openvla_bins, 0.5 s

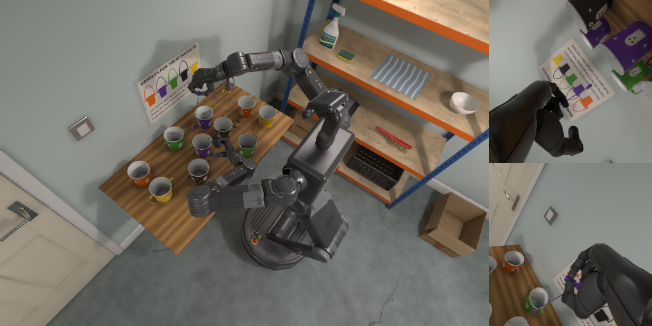R -194 -285 1148, -37 47 80, -93 -21 -30, 0, tips 18 36 106, 19 54 108, 6 45 62, -10 43 56, -22 42 51. L -167 -81 1333, -99 -13 0, -11 84 -53, 22, tips 16 -21 106, 17 -73 108, 7 -43 74, -10 -40 66, -21 -39 60. Base. Camera 2143, 7 -52 -85

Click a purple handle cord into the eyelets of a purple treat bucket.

128 128 128 128 128 128 1 128 128 128 128 128 128 128 128 128 128 128 128 128 128 128 128 128 127 128 128 128 58 128 128 128 128 128 128 128 128 128 128 128 128 128 128 128 128 128 128
